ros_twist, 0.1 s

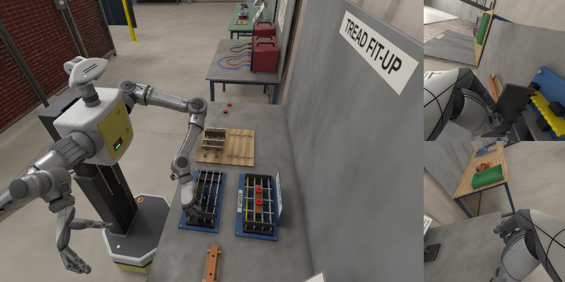R 340 -532 314, 78 3 -62, -19 -94 -29, 104, tips 9 -10 133, 25 112 135, 7 113 135, -11 113 131. L 564 -244 75, 58 -9 -81, 2 99 -10, 0, tips 17 -44 134, 18 -58 135, 7 -48 68, -11 -46 60. Base. Camera 730 -753 959, -14 74 -66, 99 17 -3

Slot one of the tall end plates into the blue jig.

right_twist: {linear: {x: 0.000, y: 0.000, z: 0.000}, angular: {x: 0.00, y: 0.00, z: 0.00}}
right_gripper: {position: 0.104}
right_thumb: {thumb_x: 0.000, thumb_y: 0.000, thumb_z: 0.000}
right_index: {index_x: 0.000, index_y: 0.000, index_z: 0.000}
right_middle: {middle_x: 0.000, middle_y: 0.000, middle_z: 0.000}
right_ring: {ring_x: 0.000, ring_y: 0.000, ring_z: 0.000}
left_twist: {linear: {x: 0.008, y: -0.004, z: -0.019}, angular: {x: 0.00, y: 0.00, z: 0.00}}
left_gripper: {position: 0.000}
left_thumb: {thumb_x: 0.000, thumb_y: -0.010, thumb_z: 0.000}
left_index: {index_x: 0.000, index_y: 0.000, index_z: 0.000}
left_middle: {middle_x: 0.000, middle_y: 0.000, middle_z: 0.000}
left_ring: {ring_x: 0.000, ring_y: 0.000, ring_z: 0.000}
cmd_vel: {linear: {x: 0.000, y: 0.000}, angular: {z: 0.00}}
